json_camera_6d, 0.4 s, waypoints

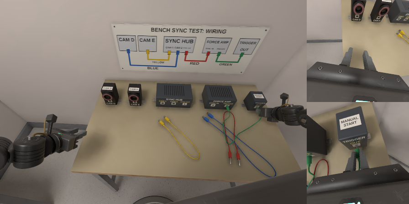R 596 51 832, 4 -2 100, 100 4 -4, 12. L -316 129 639, 22 -8 97, 95 25 -20, 32. Base. Camera 728, 0 -63 -78
{"right": {"position": [0.596, 0.051, 0.832], "rotation": [0.043, -0.999, -0.024, 0.998, 0.044, -0.036], "gripper": 0.012}, "left": {"position": [-0.316, 0.129, 0.639], "rotation": [0.228, -0.965, -0.127, 0.948, 0.250, -0.198], "gripper": 0.032}, "base": [0.000, 0.000, 0.000]}

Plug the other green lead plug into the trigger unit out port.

{"right": {"position": [0.597, 0.041, 0.840], "rotation": [0.035, -0.999, -0.033, 0.999, 0.036, -0.031], "gripper": 0.000}, "left": {"position": [-0.316, 0.129, 0.640], "rotation": [0.229, -0.965, -0.132, 0.947, 0.252, -0.199], "gripper": 0.032}, "base": [0.000, 0.000, 0.000]}
